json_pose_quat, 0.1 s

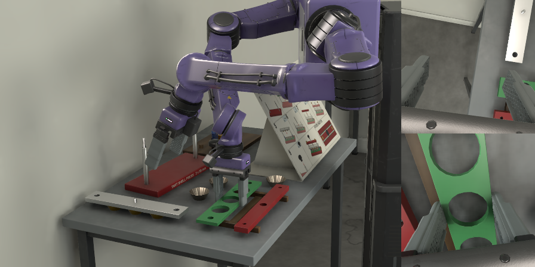R 317 134 30, 0 0 -100, 93 -37 0, 57. L 449 359 233, 39 -17 -91, -39 -92 0, 94. Base. Camera 234 1738 723, 9 -95 -30, -100 -8 -4
{"right": {"position": [0.317, 0.134, 0.030], "rotation": [0.000, -0.828, -0.560, -0.001], "gripper": 0.057}, "left": {"position": [0.449, 0.359, 0.233], "rotation": [0.044, 0.957, -0.192, 0.213], "gripper": 0.094}, "base": [0.000, 0.000, 0.000]}

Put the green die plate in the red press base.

{"right": {"position": [0.330, 0.127, 0.063], "rotation": [0.000, -0.835, -0.551, 0.000], "gripper": 0.047}, "left": {"position": [0.449, 0.359, 0.234]}}
